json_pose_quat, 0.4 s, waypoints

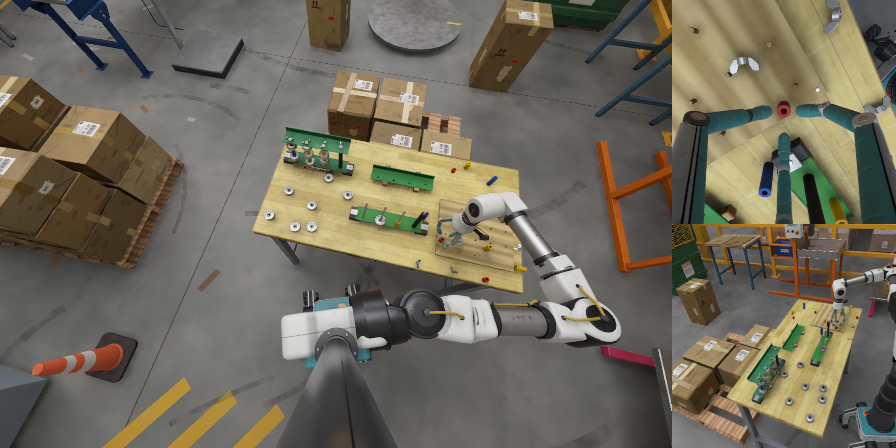R 297 -515 66, 0 0 -100, -10 100 0, 34, tips 0 -23 199, 20 11 200, -20 12 199. Base. Camera 40 -20 1044, 36 -4 -93, -13 -99 -1
{"arm": {"position": [0.297, -0.515, 0.066], "rotation": [0.000, -0.048, 0.999, 0.000], "gripper": 0.034, "thumb": [0.000, -0.023, 0.199], "index": [0.020, 0.011, 0.200], "middle": [-0.020, 0.012, 0.199]}, "base": [0.000, 0.000, 0.000]}

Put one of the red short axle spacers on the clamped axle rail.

{"arm": {"position": [0.296, -0.516, 0.059], "rotation": [0.004, -0.044, 0.999, 0.001], "gripper": 0.033, "thumb": [0.000, -0.022, 0.199], "index": [0.021, 0.011, 0.200]}}
